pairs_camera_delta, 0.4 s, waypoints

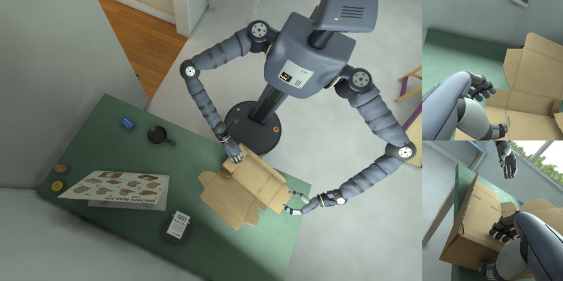R 140 84 1176, 13 49 86, 62 63 -46, 52, tips 15 13 124, 21 80 125, 4 80 125, -12 81 122, -28 83 110. L 392 299 1035, -77 -26 59, 44 -88 18, 56, tips 15 -12 124, 21 -82 126, 4 -83 126, -13 -83 122, -28 -85 109. Base. Camera 1981, 5 -28 -96

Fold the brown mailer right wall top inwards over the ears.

R: position x=-1 y=+0 z=+2 rotation rx=+0.2 ry=+0.1 rz=+0.1 grip=-2 thumb thumb_x=+0 thumb_y=+0 thumb_z=+0 index index_x=+0 index_y=+0 index_z=+0 middle middle_x=+0 middle_y=-3 middle_z=+0 ring ring_x=+0 ring_y=+0 ring_z=+0 little little_x=+0 little_y=+0 little_z=+0 | L: position x=-53 y=+72 z=+2 rotation rx=+12.9 ry=-1.2 rz=-4.1 grip=-1 thumb thumb_x=+0 thumb_y=+0 thumb_z=+0 index index_x=+0 index_y=+0 index_z=+0 little little_x=+0 little_y=+1 little_z=+0
